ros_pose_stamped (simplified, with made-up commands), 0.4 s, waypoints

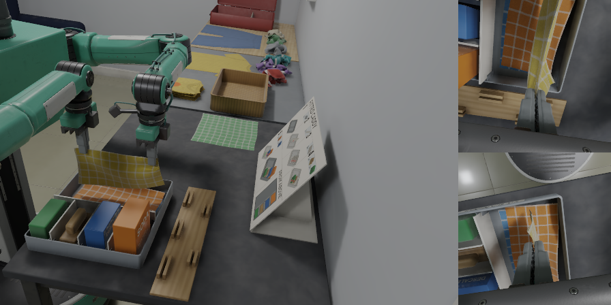R 359 -104 963, 1 0 -100, -13 99 0, 2. L 554 -82 964, 0 1 -100, -13 99 1, 2. Base. Camera 910 -825 1523, -16 83 -53, 96 26 11
right_pose: {position: {x: 0.3592, y: -0.1039, z: 0.9628}, orientation: {x: -0.067, y: 0.998, z: 0.000, w: 0.003}}
right_gripper: {position: 0.0019}
left_pose: {position: {x: 0.5539, y: -0.0818, z: 0.9638}, orientation: {x: -0.067, y: 0.998, z: 0.003, w: 0.003}}
left_gripper: {position: 0.0019}
base: {forward: 0.0000, left: 0.0000, turn_left: 0.000}

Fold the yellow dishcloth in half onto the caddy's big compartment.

right_pose: {position: {x: 0.3558, y: -0.0777, z: 0.9547}, orientation: {x: -0.067, y: 0.998, z: 0.001, w: 0.004}}
right_gripper: {position: 0.0000}
left_pose: {position: {x: 0.5503, y: -0.0562, z: 0.9551}, orientation: {x: -0.067, y: 0.998, z: 0.004, w: 0.002}}
left_gripper: {position: 0.0000}
base: {forward: 0.0000, left: -0.0001, turn_left: 0.000}
